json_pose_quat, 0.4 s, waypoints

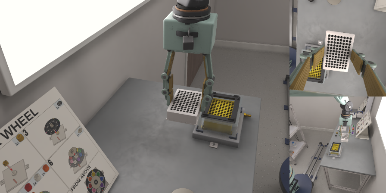R 631 510 162, 1 1 -100, 100 5 1, 84. Camera 470 1151 601, 35 -76 -54, -92 -38 -5
{"arm": {"position": [0.631, 0.510, 0.162], "rotation": [0.002, 0.689, 0.725, 0.007], "gripper": 0.084}}

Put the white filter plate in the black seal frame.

{"arm": {"position": [0.574, 0.434, 0.151], "rotation": [0.000, 0.700, 0.714, -0.002], "gripper": 0.075}}
